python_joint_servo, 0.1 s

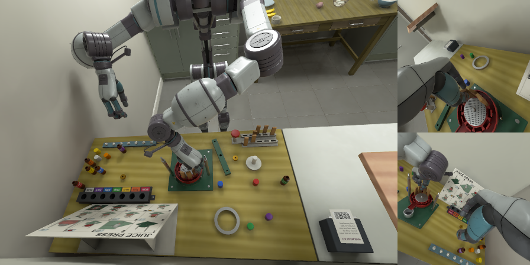R joints 40 68 -16 131 60 -89 43, 539 -352 359, 3 0 -100, 100 0 3, 41, tips 21 27 153, 34 89 154, 9 88 155. L joints 97 5 -109 74 69 -98 135, 738 -70 161, 0 -1 -100, -44 -90 0, 3, tips 21 -41 153, 24 -75 155, 9 -54 93. Torso joints 570. Base. Camera 1045 54 899, -55 -12 -82, -2 99 -13
right.servo_j([0.696, 1.192, -0.283, 2.283, 1.044, -1.555, 0.755])
right.gripper.move(0.041)
right.move_thumb(0.021, 0.027, 0.153)
right.move_index(0.034, 0.089, 0.154)
right.move_middle(0.009, 0.088, 0.155)
left.servo_j([1.691, 0.082, -1.896, 1.299, 1.209, -1.712, 2.362])
left.gripper.move(0.003)
left.move_thumb(0.021, -0.041, 0.153)
left.move_index(0.024, -0.075, 0.155)
left.move_middle(0.009, -0.054, 0.093)
torso.move(0.570)
base.move(0.000, 0.000, 0.000)

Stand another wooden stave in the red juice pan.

right.move_thumb(0.021, 0.028, 0.153)
right.move_index(0.033, 0.089, 0.155)
right.move_middle(0.009, 0.089, 0.155)
left.servo_j([1.698, 0.082, -1.888, 1.296, 1.213, -1.720, 2.352])
left.move_index(0.023, -0.075, 0.155)
left.move_middle(0.009, -0.054, 0.092)
